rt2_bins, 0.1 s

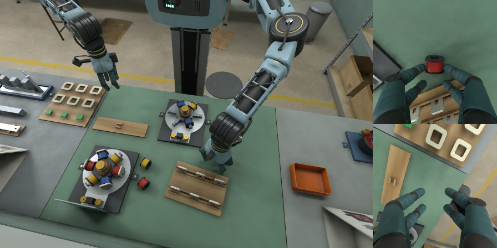R 375 -240 115, 0 1 -100, -90 -43 0, 36, tips 19 -26 131, 19 26 131, -19 25 131, -19 -26 131. L 590 203 27, 0 -1 -100, 61 79 0, 33, tips 19 24 132, 19 -25 131, -19 -24 131, -19 24 131. Base. Camera 839 146 647, -52 -9 -85, -19 98 0

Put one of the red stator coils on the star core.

0 128 128 128 128 128 128 173 128 128 128 128 128 128 128 128 128 128 128 128 128 128 128 128 128 128 221 128 131 128 128 125 128 128 128 128 128 128 128 128 128 128
